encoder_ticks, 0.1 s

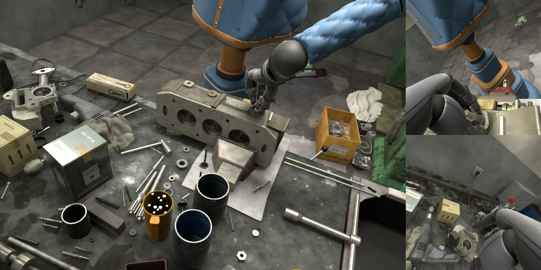R joints 105 1 -104 85 -113 75 -89, 524 79 367, 0 0 -100, 100 0 0, 96, tips 17 -13 122, 29 106 124, 6 107 125, -18 107 121. L joints 32 96 -69 112 123 -60 -111, 218 424 181, -1 0 -100, 30 95 0, 23, tips 17 -27 123, 25 -66 125, 6 -67 125, -13 -40 67. Torso joints 505. Camera 712 892 647, -42 -61 -68, -87 49 9
3239,2054,866,3017,759,2903,1031,96,17,-13,122,29,106,124,6,107,125,-18,107,121,2413,3135,1265,3323,3447,1366,783,23,17,-27,123,25,-66,125,6,-67,125,-13,-40,67,505

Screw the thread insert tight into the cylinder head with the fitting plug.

3237,2053,865,3016,758,2902,1032,96,17,-13,122,29,106,124,6,107,125,-18,107,121,2432,3213,1164,3370,3568,1586,866,22,17,-27,123,25,-66,125,6,-67,125,-13,-40,67,506
